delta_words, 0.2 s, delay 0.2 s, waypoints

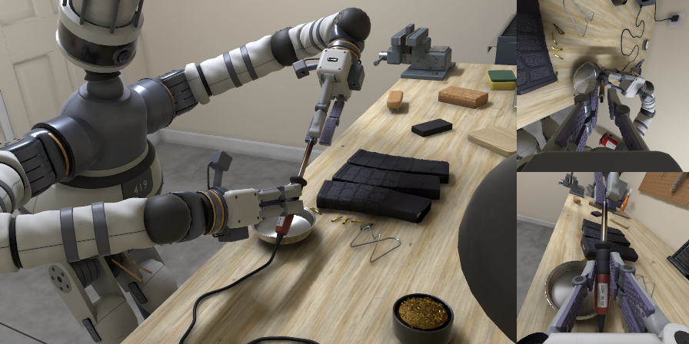R 8 420 765, 71 29 64, 70 -34 -63, 20. L 74 345 863, -37 61 -70, -22 -79 -57, 14. Camera 499, -4 43 90, 100 9 0

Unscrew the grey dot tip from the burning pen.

R right 1 up 1 near 2 tipaway 2 ccw 3 tipleft 3 close 20 L left 4 up 4 near 2 tipnear 19 cw 31 tipright 36
